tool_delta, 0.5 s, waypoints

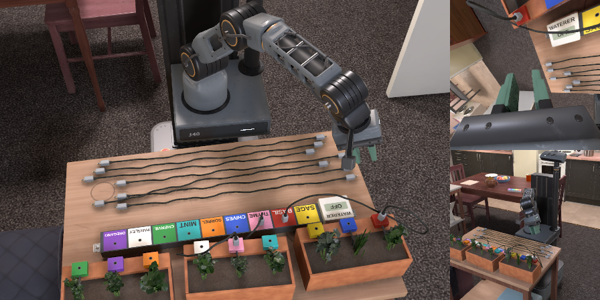R 311 885 680, 40 91 -8, -91 41 9, 24. Base. Camera 1886, 0 79 61, 100 0 0

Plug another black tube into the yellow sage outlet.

R461516510509481540500 B500500500
